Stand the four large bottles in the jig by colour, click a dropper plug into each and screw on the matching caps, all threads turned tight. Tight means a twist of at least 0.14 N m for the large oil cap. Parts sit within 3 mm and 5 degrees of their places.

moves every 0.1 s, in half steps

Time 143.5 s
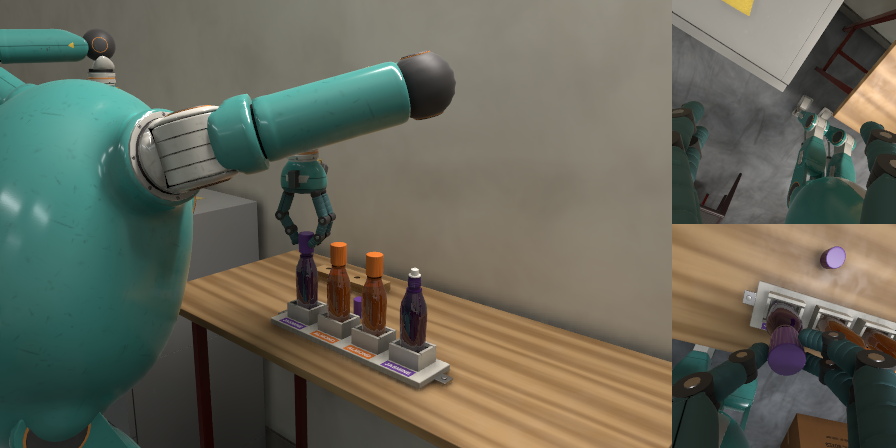C515 R484583528501600498592498461024t500479646i512520647m488519647e529510471 L365552611500600500597500475126t500575645i512426647m488426647e300499574

R500502500500450500500t500496500i500504500m500504500
R499502497500420500500t500494500i500505500m500506500e499498497
R499500497500396500500t500496500i500503500
R501500498500386500500m500503500
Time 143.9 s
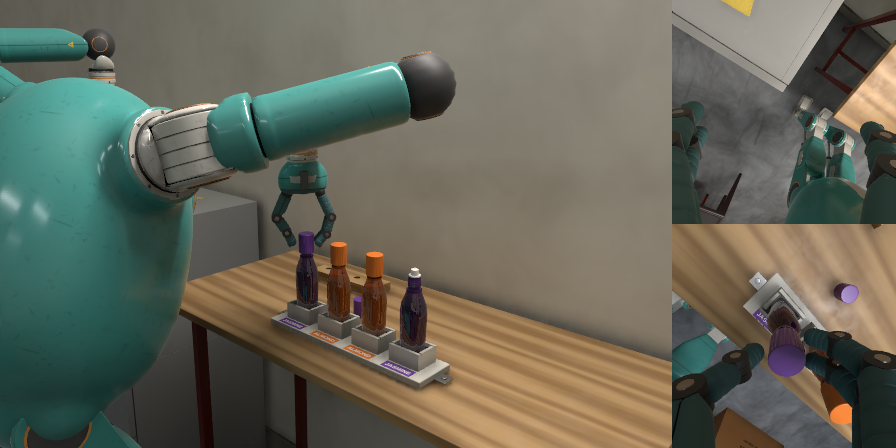C515 R484583528502600500597498523034t500474646i512525647m488525647e529510471 L365552611500600500597500475126t500575645i512426647m488426647e300498574

R501502498500384500500m500501500
R501500498500384500500
R501500498500384500500e500500493
R503500499500384500500
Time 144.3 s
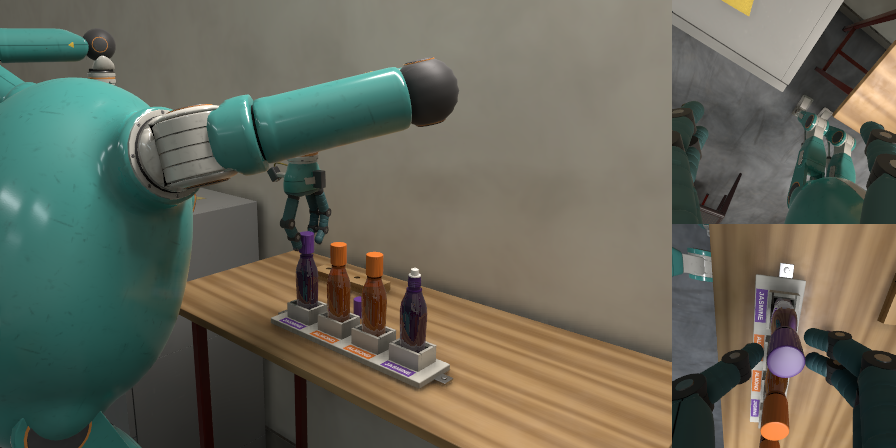C515 R484583527502600502547498588034t500474646i512525647m488525647e530512469 L365552611500600500597500475126t500575645i512426647m488426647e300498574

R503500499500384500500
R501502498498384499500
R503500499498384499500
R502500501500384500500e500504496
